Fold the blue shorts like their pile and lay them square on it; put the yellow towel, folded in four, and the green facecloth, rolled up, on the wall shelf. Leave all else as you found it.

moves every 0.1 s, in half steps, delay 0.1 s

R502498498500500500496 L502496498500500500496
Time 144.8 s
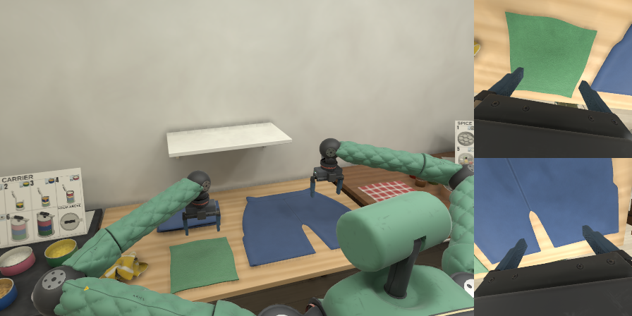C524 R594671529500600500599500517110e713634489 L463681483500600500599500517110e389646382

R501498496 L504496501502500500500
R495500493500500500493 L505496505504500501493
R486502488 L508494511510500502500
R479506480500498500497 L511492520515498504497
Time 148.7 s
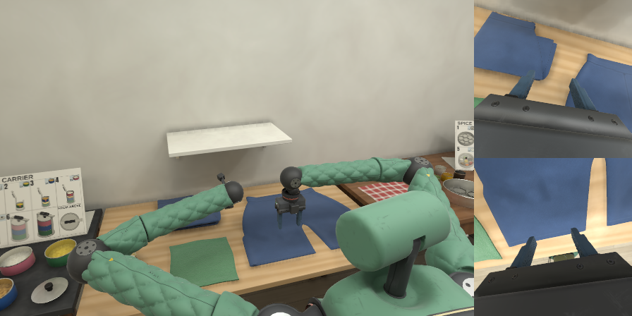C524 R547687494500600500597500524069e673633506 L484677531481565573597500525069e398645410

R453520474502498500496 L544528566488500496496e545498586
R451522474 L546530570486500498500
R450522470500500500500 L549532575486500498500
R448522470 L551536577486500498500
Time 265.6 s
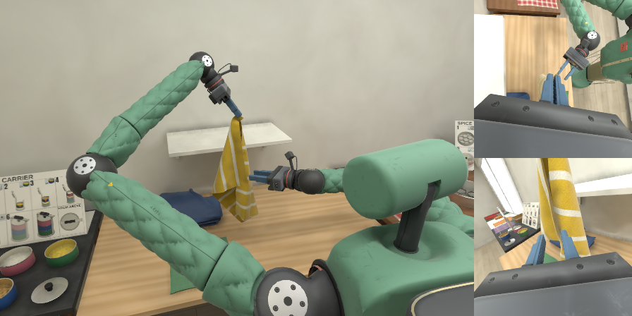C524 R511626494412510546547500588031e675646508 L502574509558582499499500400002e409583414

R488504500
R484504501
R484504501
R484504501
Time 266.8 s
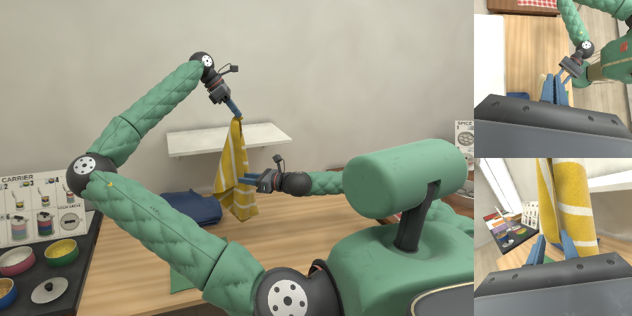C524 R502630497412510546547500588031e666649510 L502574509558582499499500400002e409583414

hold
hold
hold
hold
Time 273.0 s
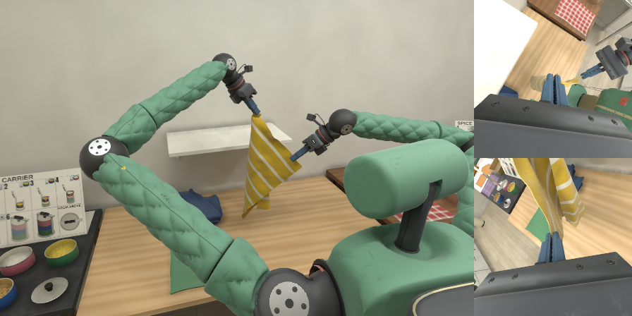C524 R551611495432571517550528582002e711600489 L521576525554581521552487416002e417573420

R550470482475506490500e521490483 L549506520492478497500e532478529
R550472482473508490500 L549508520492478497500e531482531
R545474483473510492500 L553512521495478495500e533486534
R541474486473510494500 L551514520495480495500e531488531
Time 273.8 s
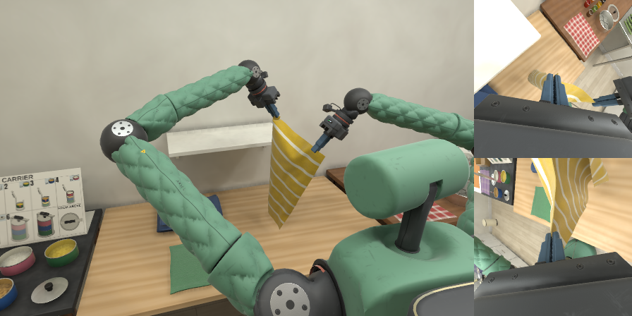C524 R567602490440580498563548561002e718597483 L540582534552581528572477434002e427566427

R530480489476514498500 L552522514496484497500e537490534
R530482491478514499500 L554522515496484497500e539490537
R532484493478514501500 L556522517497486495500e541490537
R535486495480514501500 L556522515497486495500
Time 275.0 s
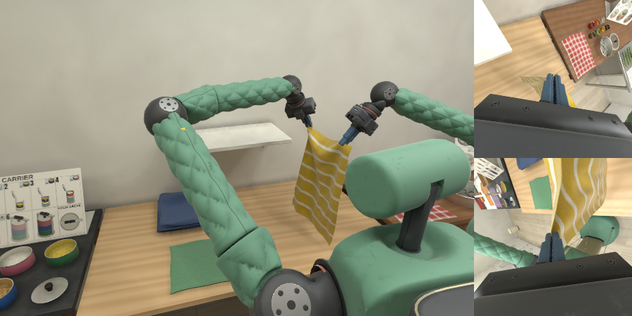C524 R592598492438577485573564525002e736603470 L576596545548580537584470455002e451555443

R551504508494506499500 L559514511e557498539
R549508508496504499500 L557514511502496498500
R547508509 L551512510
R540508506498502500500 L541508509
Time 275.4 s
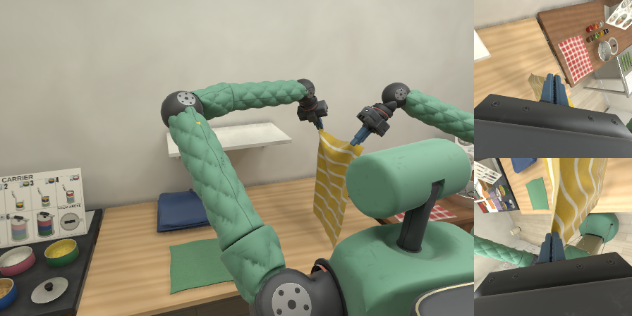C524 R603599494438577484574564520002e743607463 L589600548548579538585469457002e461553449

R528506504 L532504505
R518504501 L520500503e531502519
R506500499 L508498499e522502514
Le514508512
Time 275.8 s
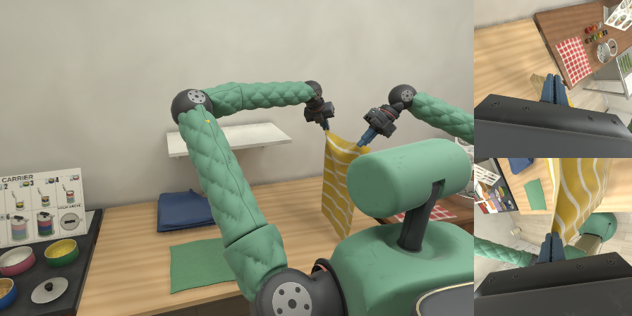C524 R609601496438577484574564519002e748610458 L595601550548579539585469458002e468552452

Re497502504 L497498495500498500500
hold
hold
hold
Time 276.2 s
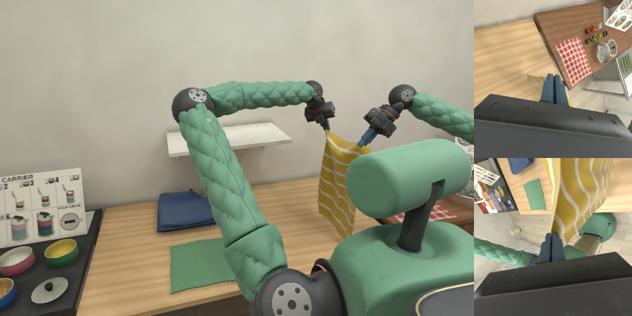C524 R609601496438577484574564519002e748610458 L595601550547579539586469458002e468551451

hold
L494496497
R494496497 L492496497
hold
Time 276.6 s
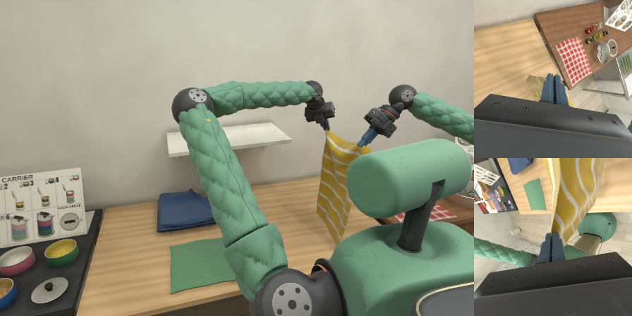C524 R609601496438577484574564519002e748610458 L595601550547579539586469458002e468551451

hold
hold
hold
hold
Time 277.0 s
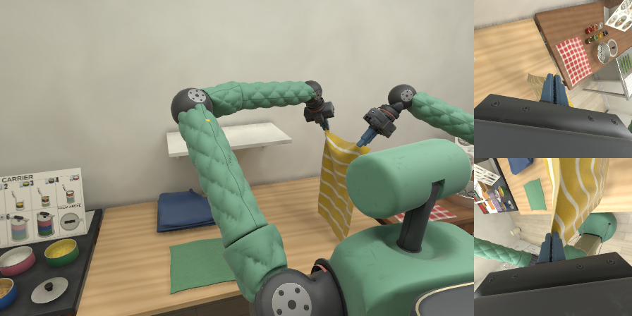C524 R609601496438577484574564519002e747610458 L595601550547579539586469458002e467551451

hold
hold
hold
hold
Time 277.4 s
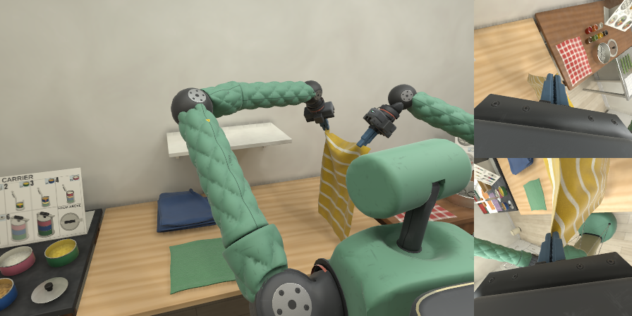C524 R609601496438577484574564519002e747610459 L595601550547579539586469458002e467551451

hold
hold
hold
hold
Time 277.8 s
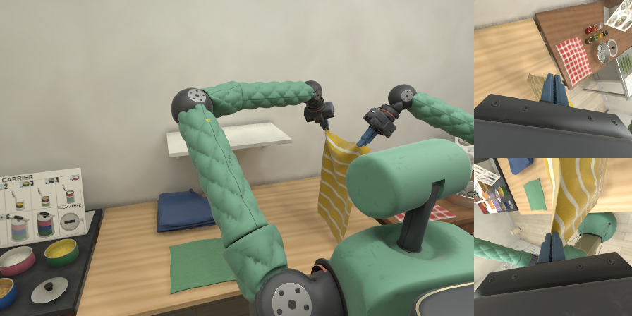C524 R609601496438577484574564519002e747610458 L595601550547579539586469458002e467551451

hold
hold
hold
hold
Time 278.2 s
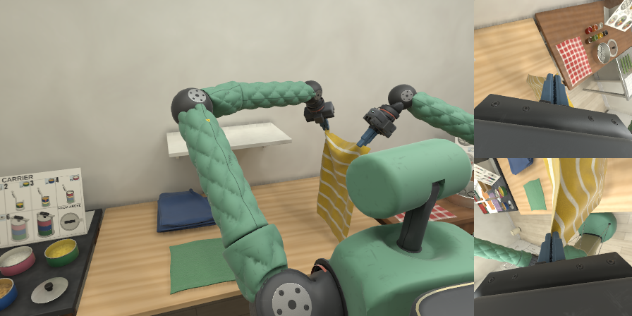C524 R609601496438577484574564519002e747610459 L595601550547579539586469458002e467551451

hold
hold
hold
hold
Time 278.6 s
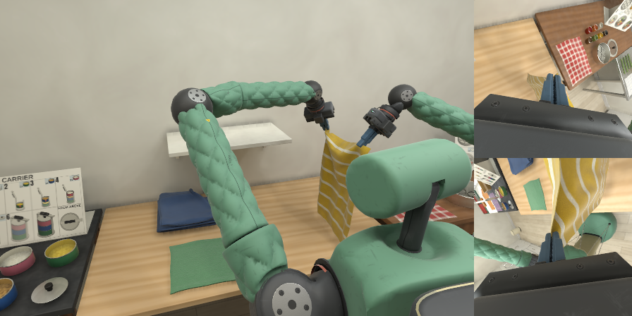C524 R609601496438577484574564519002e747610459 L595601550547579539586469458002e467551451

hold
hold
hold
hold
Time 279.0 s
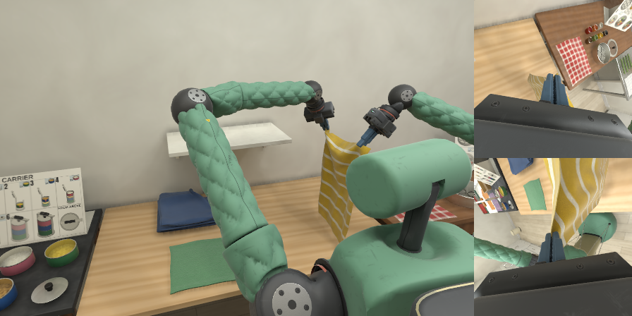C524 R609601496438577484574564519002e747610459 L595601550547579539586469458002e467551451

hold
R493498495 L492502497
R487500494 L488508496
R477504492 L479516495
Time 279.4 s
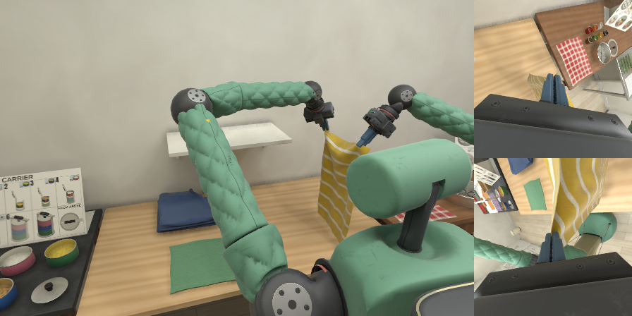C524 R608601495438577484574564519002e747610459 L594602550547579539586469458002e466552451

R467508491 L471522493
R459510489 L463526492
R455512489e478492525 L457530489
R453514489 L456530487
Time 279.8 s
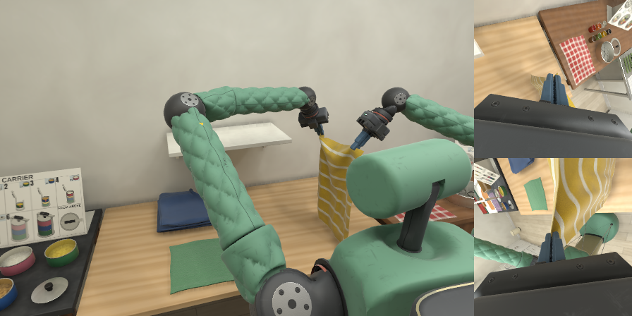C524 R601604494438577484574564519002e744609462 L588607549547579539586469458002e462554450

R452514486 L454530487
R450516486 L454530487e470524497
R448516486 L452528486e468524495
R448516486 L450522486e466524495
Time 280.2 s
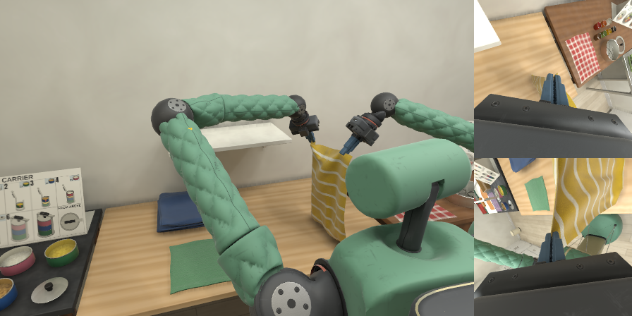C524 R590608491438577484574564519002e738607469 L578615546547579539586469458002e452558447

R448516484 L448520486e462526494
R448518484 L446518485e463526492
R448520484 L446518483e463528490
R448520486 L448518484e463530490
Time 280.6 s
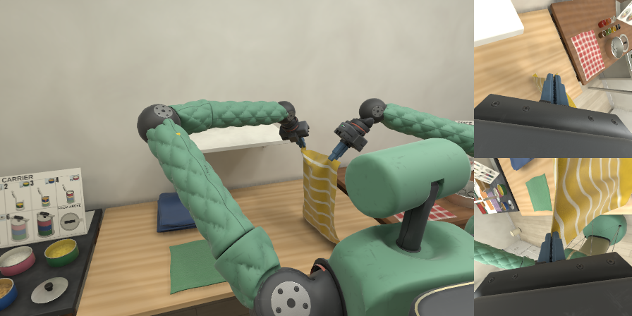C524 R579612488438577484574564519002e732605475 L567619544547579539586469458002e443561442

R450522486 L450518484e467528491
R450524486 L450522486e465528490
R452528484 L452524486e467530491
R454528487 L454528487e469530493
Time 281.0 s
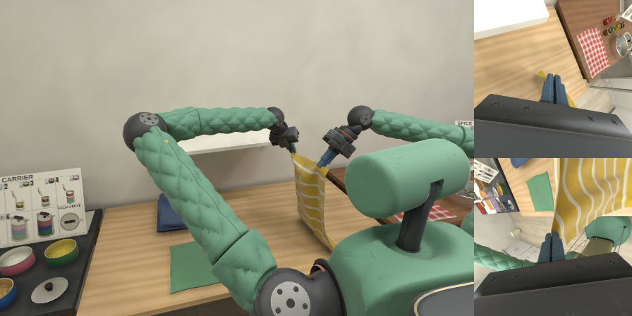C524 R571617486438577484574564519002e726605479 L558624541547579539585469458002e437564438

R454530487 L452530486e469532491
R454530487 L454530487e469532491
R454534487 L454532487e471534491
R456532487 L456534487e473532494
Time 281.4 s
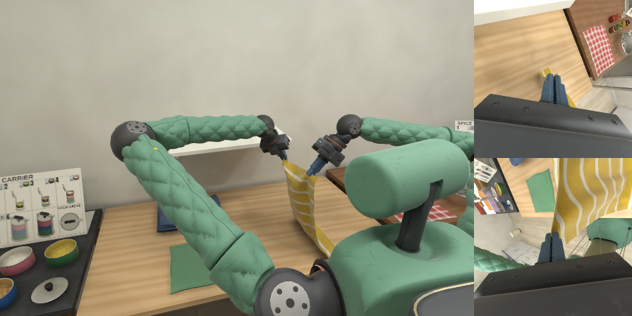C524 R561624484438577484574564519002e719605485 L548631539547579539585469458002e430569434

R457534487 L458536485
R458536485 L459538487
R461536488 L459536487
R461538488 L461536488
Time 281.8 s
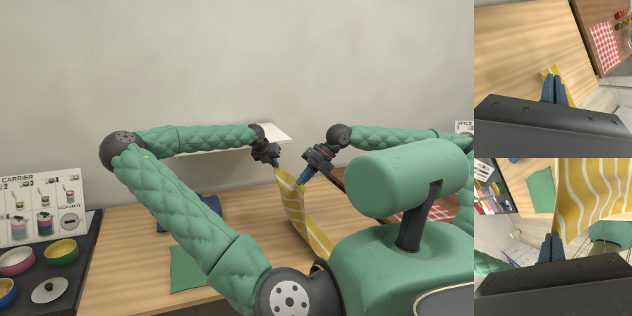C524 R552632481438577484574564519002e712605490 L540639537547579539585469458002e423574430

R463538488e464510525 L463538488e479530493
R463538488 L465540488e483528495
R467540491 L465540488e483530495
R467542489 L467542489e482534497
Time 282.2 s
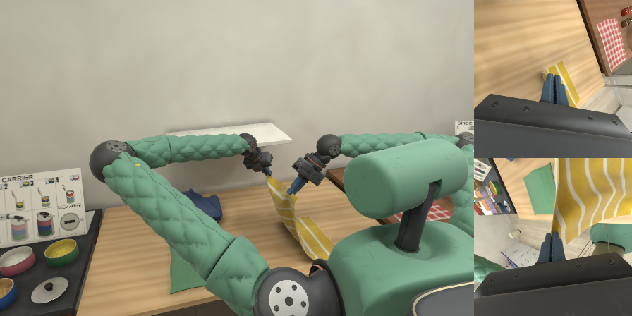C524 R544641479438577484574564519002e704606495 L532647534548579539585469458002e417579426

R469542491 L467542491e484534499
R469542491 L469542491e484532499
R471544489 L471542489e486532500
R477538490 L477538490e489530502
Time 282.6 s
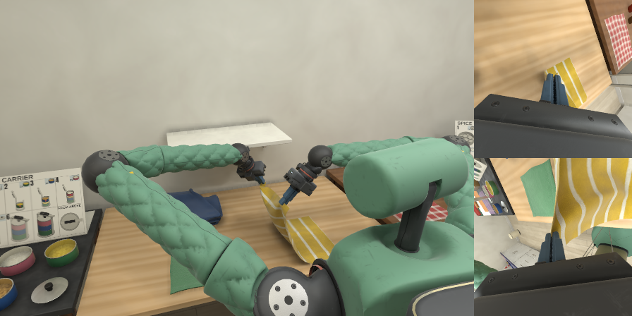C524 R537650478438577484574564519002e697608499 L525657533548579539585469458002e413585423

R481530493 L483532493e493524505
R488524496 L487524494
R493516495 L493514495
R499506496 L498506498
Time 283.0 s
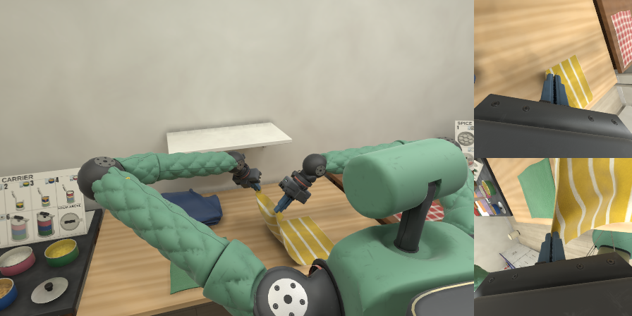C524 R533657477438577484574564519002e692611502 L520664532548579539585469458002e410589421

hold
hold
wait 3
R504498499 L505496497
L507496497
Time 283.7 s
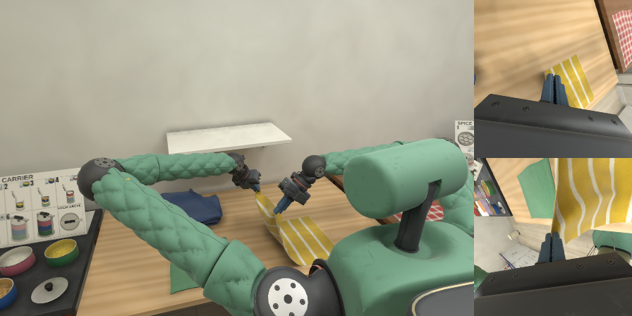C524 R533657477438577484574564519002e692611502 L520664532548579539585469458002e410589421

L506496499
hold
R502496498
hold
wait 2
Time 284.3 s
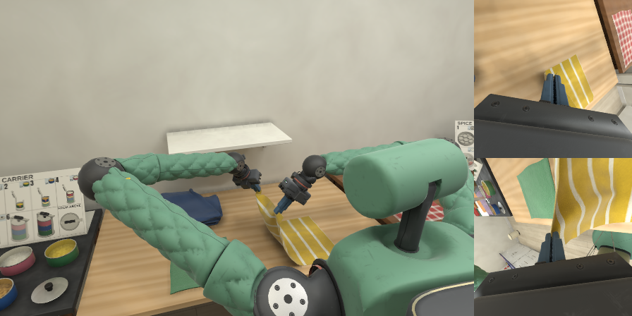C524 R533657477438577484574564519002e692611502 L521664532548579539585469458002e410589421

hold
R508498499 L508496499499500504500
R516498501 L514498500499500508500
R526500502 L524498502496502514500
R536502504500500502500 L532500503493502517500
R543504507499500504500 L540502506493502521500e561460560
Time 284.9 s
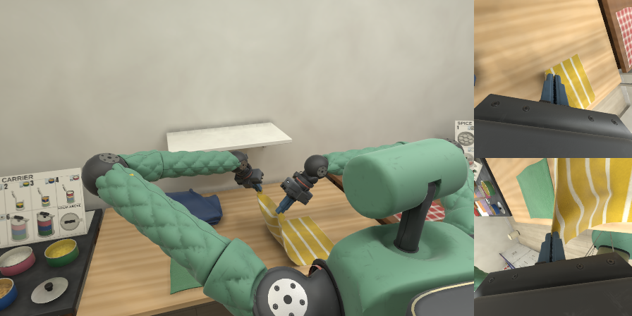C524 R536658477438577484574564519002e695612500 L523664532544582538587473458002e413586424

R547506508 L543506509490502525500e573456566
R551510508500500502500 L547506509490502527500e580456569
R551514508500500502500 L547510508490500527500e584464570
R551514508499500504500 L547510508490500527500e588466571
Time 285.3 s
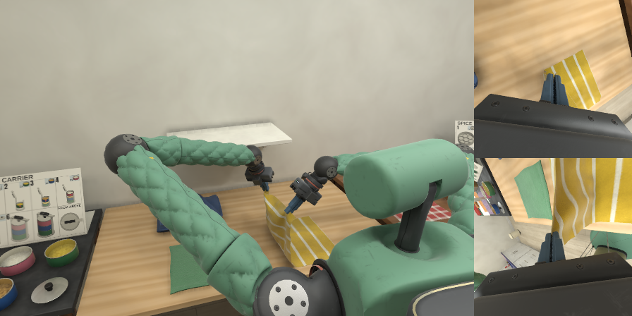C524 R546660479436575484573566519002e708618495 L532666535528591530590486458002e430574438

R554516506499500504500 L547512508490500527500e592470569
R552518506499500504500 L545514507490500527500e595476568
R551520508 L547516509490500527500e599482568
R549520508500500502500 L545518509490500527500e597490564
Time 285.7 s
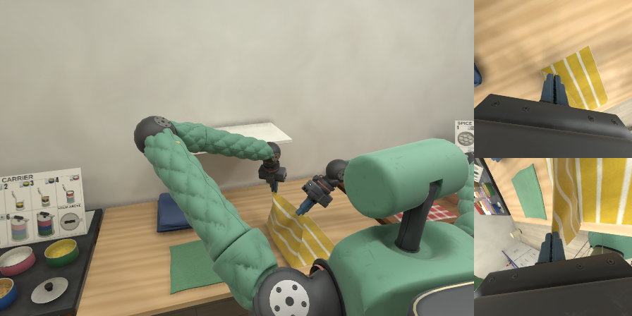C524 R556663481434573483571568519002e717622489 L541669537513596524591498459002e444568448

R549524508497500504500 L543522507490500525500e597496562
R545528507 L541524507490500523500e594504557
R543530507499500504500 L539524508490500523500e593508555
R542534505 L537528508490500523500e593516555
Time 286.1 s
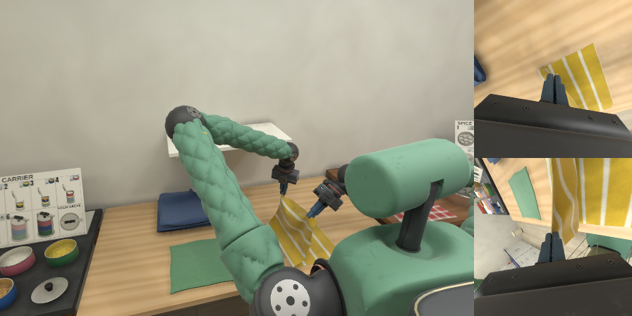C524 R568670484432572482569570518002e731629479 L552675539493599515590512458002e467565461

R541534507499502504500 L538528506491500521500e591520553
R540534506 L538532506491500521500e589524549
R540536504499500504500 L534532505493500521500e586534548
R540538504 L534534505493500521500e573552550
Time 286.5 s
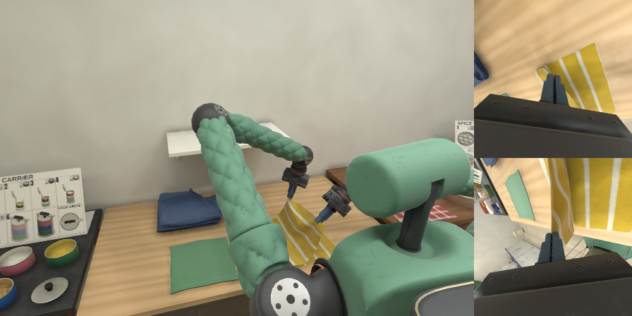C524 R576676486431570483568572517002e737633473 L559681541480598508588522457002e481566468

R538540506500500502500 L534534505491500519500e563568552
R534540505500500502500 L532536505491498519500
R534542505499500504500 L530536505491498519500
R534542501 L532536505491498519500
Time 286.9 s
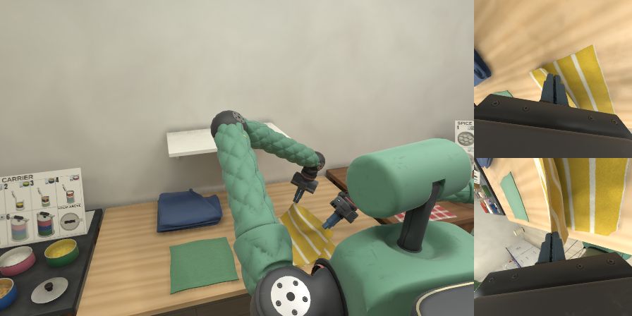C524 R585686487429568482566573517002e745639464 L567689543465594501584532456002e497576478

R534544501500500502500 L530536505491498519500e571570540
R530544503500500502500 L528538504491498519500e559584540
R528546504500500502500 L524540504491498519500e561580534
R526546504500500502500 L524540504491496517500e571568527
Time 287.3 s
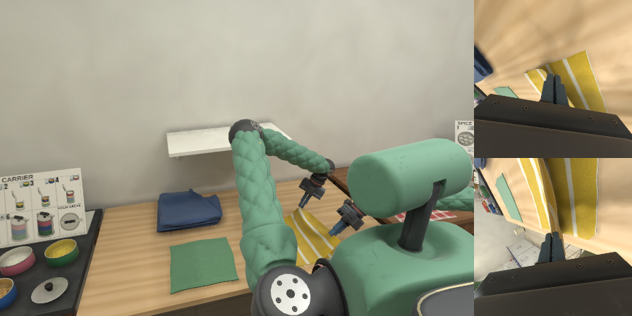C524 R592696489427566482564575517002e750643458 L573698544452588493579540454002e509589485

R526544502498500502500 L522538501492496515500e573560522
R522540499498500502500 L520536501494498515500
R516536499500500502500 L516528501494498513500
R510526500 L510520500496498510500
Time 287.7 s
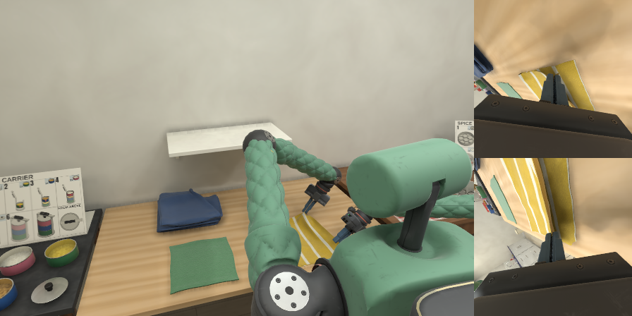C524 R597705489426565481563576516002e752646454 L578706545443581487576546453002e521597488

R506516499 L504514499497500506500e520550511
R502506498
L498502498500500500500
hold
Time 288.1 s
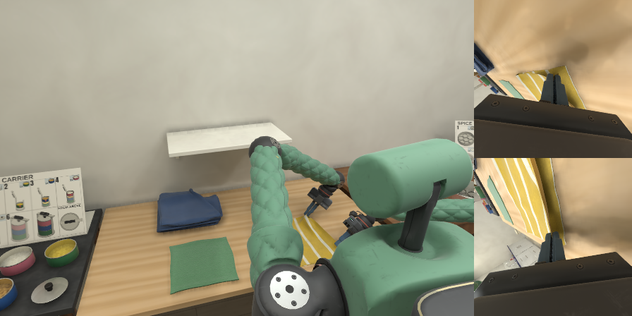C524 R599709490426565481563576516002e753647453 L579709546440579485574547453002e522602489

hold
hold
hold
L496496497
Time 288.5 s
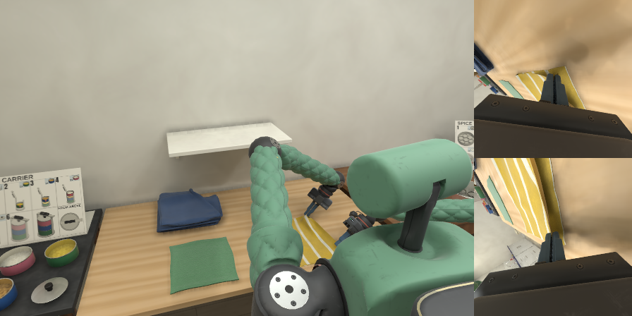C524 R599709490426565481563576516002e753647453 L579709546440579485574547453002e522602489

R494498497 L494496499
hold
L496498497
R498496498
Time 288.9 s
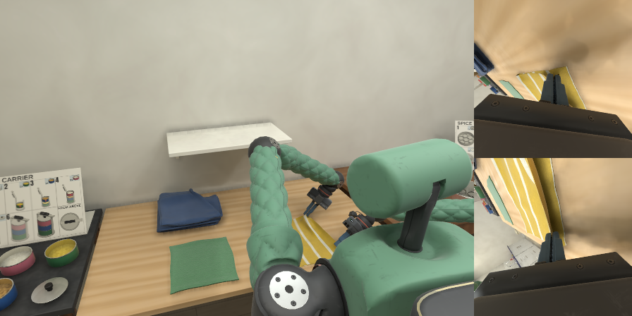C524 R598709490426565481563576516002e752647453 L579709546440579485574547453002e522601489

hold
hold
L504496501
R500498498500500502510 L510496502500500500507
R500498498500500502506 L512496502
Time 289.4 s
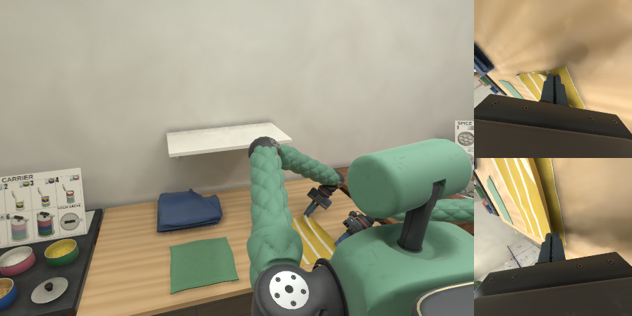C524 R598709490426564481562577516002e753647453 L580709546440579485574547453002e523602489

R500496498500500500514 L508496501500500500517
R500494498 L504496501
R500492498500500500517e497496504 L502494500500500498507
R508488501500500498500 L508488503
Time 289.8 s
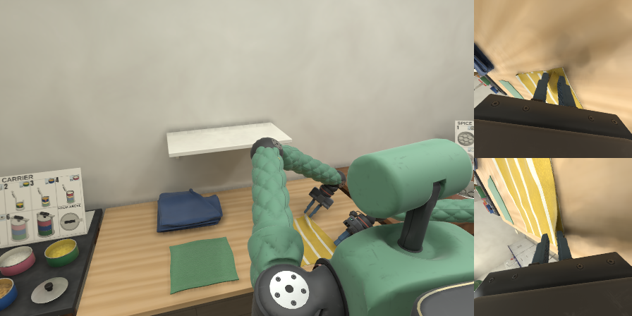C524 R599708490426564481562577516022e753647453 L581709547441579485575547453026e524603489

R520480503503500496504 L521480507501500496504
R534472505505498493500 L535472512499504492500
R543462509508496489506 L544462517500506488505e528508500
R535458510514490486500 L529456511499508482500e504494499
